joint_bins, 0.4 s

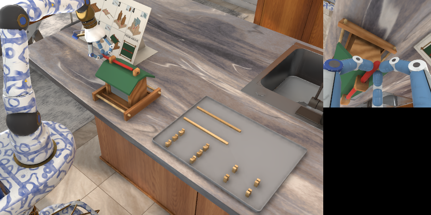R joints -47 19 -34 93 -5 66 15, 517 98 1084, 15 -23 -96, 99 6 14, 11, tips 0 -16 132, 10 7 132, -10 7 132. Torso joints 529. Base. Camera -272 -950 1941, 55 50 -67, 67 -74 0

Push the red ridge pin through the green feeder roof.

130 127 127 130 128 127 125 0 128 128 128 128 128 128 128 128 128 128 128 128 128
